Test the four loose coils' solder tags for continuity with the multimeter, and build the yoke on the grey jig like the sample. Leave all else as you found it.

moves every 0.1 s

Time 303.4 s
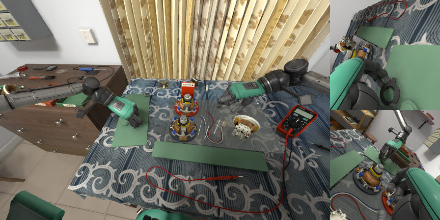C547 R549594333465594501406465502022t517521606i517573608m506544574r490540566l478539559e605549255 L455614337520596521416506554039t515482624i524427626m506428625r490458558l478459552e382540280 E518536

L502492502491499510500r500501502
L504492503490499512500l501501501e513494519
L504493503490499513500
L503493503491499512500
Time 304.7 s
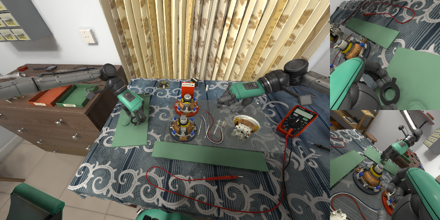C547 R549594333465594501406465502022t517521606i517573608m506544574r490540566l478539559e605549255 L457612339494600500415495552039t514482625i524427626m506428625r490459559l479460554e392538294 E518536

L503509502500500502500
L501508500500500501500t500496499i500502499
L500505500t500499500i500501500m500501500
Lt500501500i500499500m500499500
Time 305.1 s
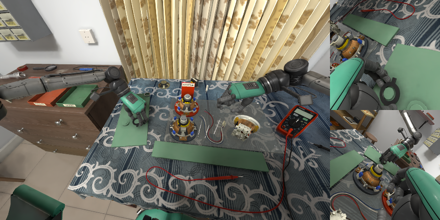C547 R549594333465594501406465502022t517521606i517573608m506544574r490540566l478539559e605549255 L458616340492600499415494552039t514482624i524427625m506428625r490459559l479460554e394539295 E518536

Lt500501500i500498500m500498500
Lt500502500i500498500m500498500
Lt500503500i500497500m500497500
Li500496500m500496500r500500502l500500502
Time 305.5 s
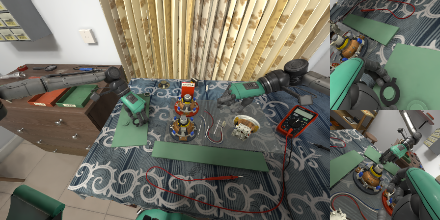C547 R549594333465594501406465502022t517521606i517573608m506544574r490540566l478539559e605549255 L458616340493600499415494552044t514484625i524425626m507425625r490459559l479460554e394539295 E518536

Lt501501500r500502503l500501504
Lt501499500i499499500r500502503
Lr500501503l501501503
hold
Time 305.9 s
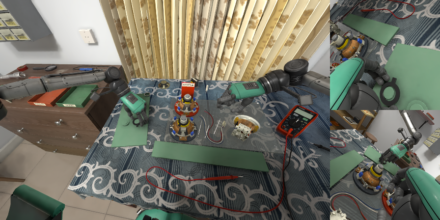C547 R549594333465594501406465502022t517521606i517573608m506544574r490540566l478539559e605549255 L458616340493600499415494552047t515484625i524422626m507422625r490461564l479461558e394539295 E518536

L499500499500497497500r500500502l501500502
L499500499499494494500l500500501
L498501499499492493500r500499501
L498501500499492494500r500499501
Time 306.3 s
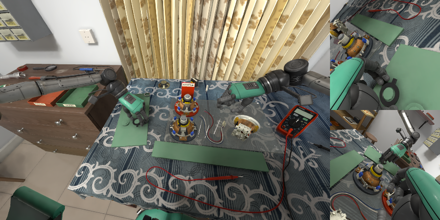C547 R549594333465594501406465502022t517521606i517573608m506544574r490540566l478539559e605549255 L458616340500600498411501545047t515484625i524422626m507422625r490460565l478461559e392540293 E518536

L498501500500495496500
hold
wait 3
L500501499t500497500i500503500m500503500
Lt500495500i500505500m500505500
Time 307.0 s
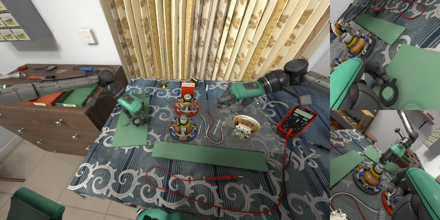C547 R549594333465594501406465502022t517521606i517573608m506544574r490540566l478539559e605549255 L457616340502600498409503542046t515484625i523423626m507423625r490460566l478461559e391540291 E518536

Lt500495500i500505500m500505500
Lt500495500i500505500m500505500
Lt500498500i500501500m500501500
Lt501493499i500502499m500502499r500500498l501499499
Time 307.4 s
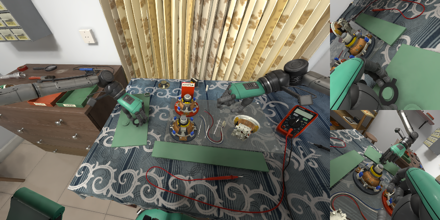C547 R549594333465594501406465502022t517521606i517573608m506544574r490540566l478539559e605549255 L457616340502600498409503542040t515482625i524427626m507427626r490460566l478461559e391540292 E518536

Lt501492499i500503499m500502499r500500497l501500497
Lt501491498i500504499m500504499l501500497
Lr500500497
Lt500492499r500500497l500500498
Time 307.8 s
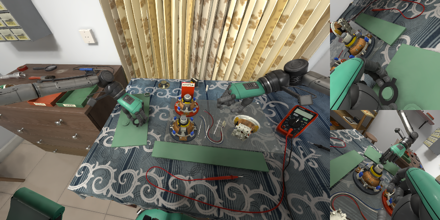C547 R549594333465594501406465502022t517521606i517573608m506544574r490540566l478539559e605549255 L457616340502600498409503542039t515481624i524428625m507427625r490460562l479461556e391540291 E518536

L500499500l500500498
L500496500r500500497l500499498
L500492500
L500487500
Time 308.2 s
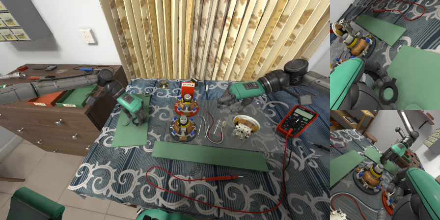C547 R549594333465594501406465502022t517521606i517573608m506544574r490540566l478539559e605549255 L457615340502600498409503542039t515481624i524428625m507427625r490460559l479460554e390540291 E518536

L500485500t501492499r500499499l500499498
L500489500
L500495500
Lr500499499
hold
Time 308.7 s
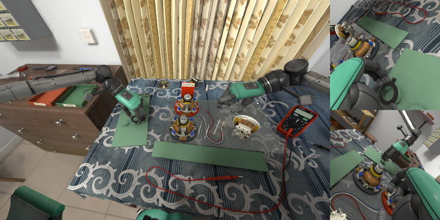C547 R549594333465594501406465502022t517521606i517573608m506544574r490540566l478539559e605549255 L457611340502600498409503542039t515481624i524428625m507427625r490458558l478459552e390539290 E518536

hold
L506494498500499500500
L514487496500497500500
L525478494500495500500e502491503
L533472493501494500500
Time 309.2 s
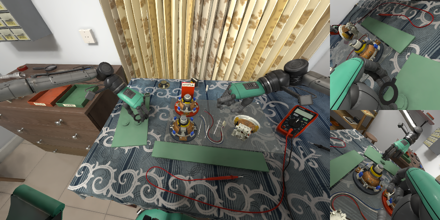C547 R549594333465594501406465502022t517521606i517573608m506544574r490540566l478539559e606549255 L462607339502600498408503539039t515481624i524428625m507427625r490458557l478459552e390538291 E518536

L542470491501493500500
L546473490501492500500
L549477489500491500500
L551480489500491500500
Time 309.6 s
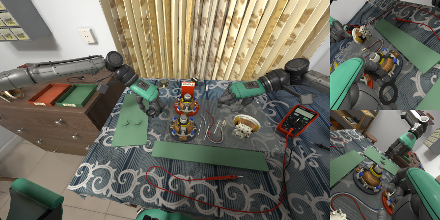C547 R549593333465594501406465502022t517521606i517573608m506544574r490540566l478539559e606549255 L480596335502600499404502529039t515481624i524428625m507427625r490458557l478459552e393534294 E518536

L552484488501492500500e522488518
L552489488501492500500
L550495488501492500500
L546503489500493500500
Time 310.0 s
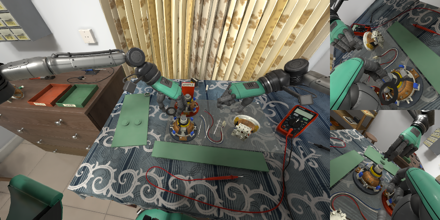C547 R549594333465594501406465502022t517521606i517573608m506544574r490540566l478539559e605549255 L500591331501600500402500518039t515481624i524428625m507427625r490458557l478459552e403530302 E518536

L533508493500495500500
L520511496500497500500e514498508
L508510498501498500500
L502507499
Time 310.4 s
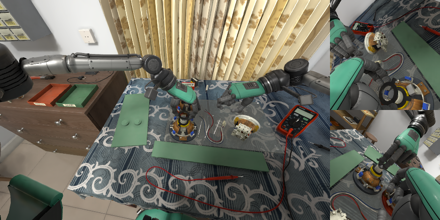C547 R549594333465594500406465502022t517521606i517573608m506544574r490540566l478539559e605549255 L510595329500600500401500513039t515481624i524428625m507427625r490458557l478459552e410530306 E518536

L499504500
hold
hold
hold
L500502499
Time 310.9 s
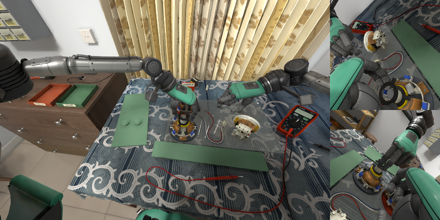C547 R549594333465594501406465502022t517521606i517573608m506544574r490540566l478539559e605549255 L510596329500600501401500513039t515481624i524428625m507427625r490458557l478459552e410530306 E518536

L499504500
L499506500500499500500
L499506500
hold
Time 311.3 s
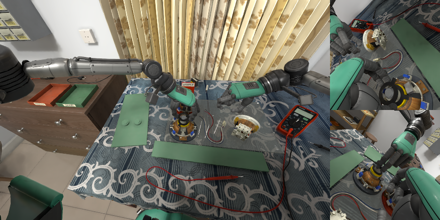C547 R549594333465594501406465502022t517521606i517573608m506544574r490540566l478539559e605549255 L510598329500600501401500512039t515481624i524428625m507427625r490458557l478459552e410531306 E518536

hold
hold
L500501500
L500503500
L500504499
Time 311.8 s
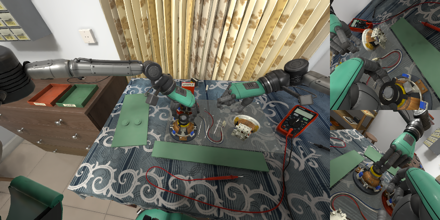C547 R549594333465594501406465502022t517521606i517573608m506544574r490540566l478539559e605549255 L510599329500600501401500512039t515481624i524428625m507427625r490458557l478459552e410531306 E518536

L500503499
hold
hold
hold
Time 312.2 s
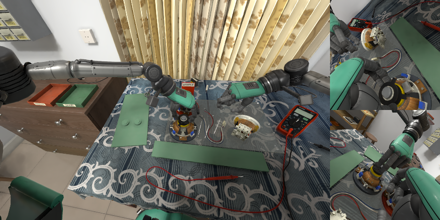C547 R549594333465594501406465502022t517521606i517573608m506544574r490540566l478539559e605549255 L510600329500600501401500512039t515481624i524428625m507427625r490458557l478459552e410531306 E518536

L500503500500501500500
L500506500
L500508500
L500508500
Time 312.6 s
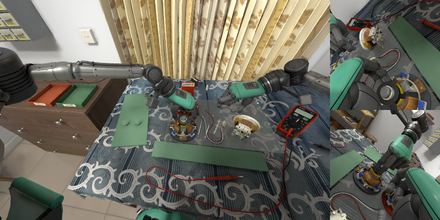C547 R549594333465594501406465502022t517521606i517573608m506544574r490540566l478539559e605549255 L510602329500600501401500513037t515480624i524427625m507430625r490458557l478459552e410532307 E518536

hold
Lt500493499i499505500m500501500r499499500
Lm500501500
hold
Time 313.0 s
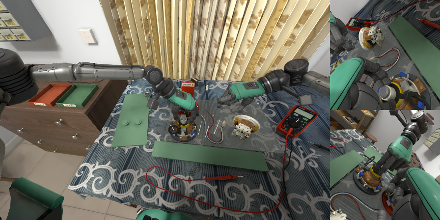C547 R549594333465594501406465502022t517521606i517573608m506544574r490540566l478539559e605549255 L510603329500600501401500513027t515474624i523432625m506431624r490458557l478459552e410533307 E518536

hold
hold
Lt500501500i500498500m500498501r500501501l500500501
Lt500507500i500493500m500493501r500500503
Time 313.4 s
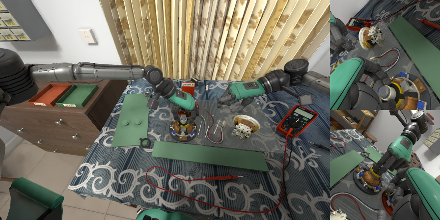C547 R549594333465594501406465502022t517521606i517573608m506544574r490540566l478539559e605549255 L510603329500600501401500513027t515474624i523432625m506431624r490458558l478459552e410533307 E518536

Lt500511500i500489500m500489501r500501505l500501505
Lt500512501i500490501m500489502
L500501500i500495500m500493501l500501503
Lt500503500m500498500r500500502l501500502
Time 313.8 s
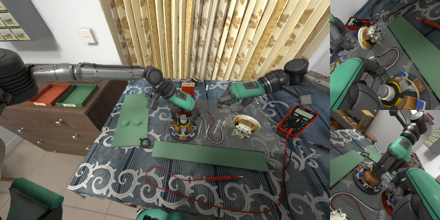C547 R549594333465594500406465502022t517521606i517573608m506544574r490540566l478539559e605549255 L510603329500600501401500513051t515486624i523421626m506420626r490459563l478460557e410533307 E518536

Lr500500502
Lr500500502l501500502
L500496500
L500491500r500501501
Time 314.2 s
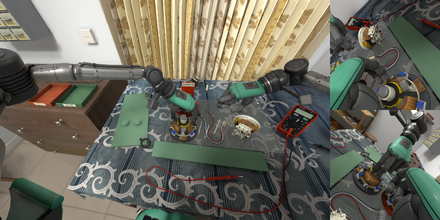C547 R549594333465594501406465502022t517521606i517573608m506544574r490540566l478539559e605549255 L510602329500600501401500513051t515487624i523421625m506420625r490459565l479460559e410533307 E518536

L500485500
L500482499r500501501e497491498
L500482499e500490499
L500485500
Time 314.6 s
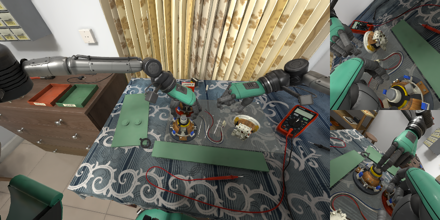C547 R549594333465594501406465502022t517521606i517573608m506544574r490540566l478539559e605549255 L510596329500600501401500513051t515487624i523421625m506420625r490460566l479460559e410530306 E518536

L500492500
L500497500
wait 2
Li500498500m500501500
Lt500505501i499493501m499511496
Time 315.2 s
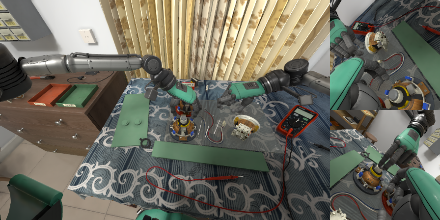C547 R549594333465594501406465502022t517521606i517573608m506544574r490540566l478539559e605549255 L510595329500600501401500513052t515487624i523419625m506421625r490460566l479460559e410529306 E518536

Lt500514501i496484501m498526482
Lt500521500i494480500m499532464
Lt500520498i494482497m501523460
Lm501510471
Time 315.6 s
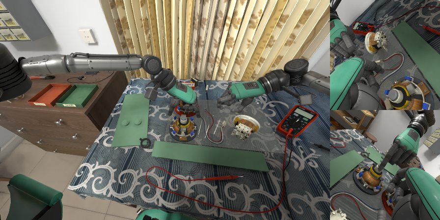C547 R549594333465594501406465502022t517521606i517573608m506544574r490540566l478539559e605549255 L510595329500600501401500513069t515510624i517397624m506456584r490460566l479460559e410529306 E518536

Li498496499m501501487
Lm500500494
Lm500500497
hold
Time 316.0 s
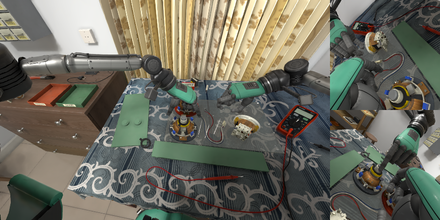C547 R549594333465594501406465502022t517521606i517573608m506544574r490540566l478539559e605549255 L510595329500600501401500513072t515513623i516394624m506456574r490460566l479460559e410529306 E518536

L498500499500503500500t500495502i499510502
L494502497500509500500t500490501i499516501
L490504496500515500500t500489501i500515497
L488505495499518500500t500489500i500511491
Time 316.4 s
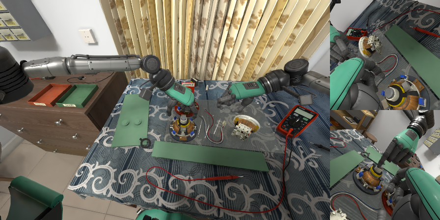C547 R549594333465594501406465502022t517521606i517573608m506544574r490540566l478539559e605549255 L507596328500600501404500527052t515502624i515412623m506456574r490460566l479460559e409531306 E518536

L486506495499520500500t500490495i501511484
L487506495499521500500t500488488i500504492
L487506495500521500500t500489484i500503492
L487506494500520500500t500491496i500504498r500500499e504503502
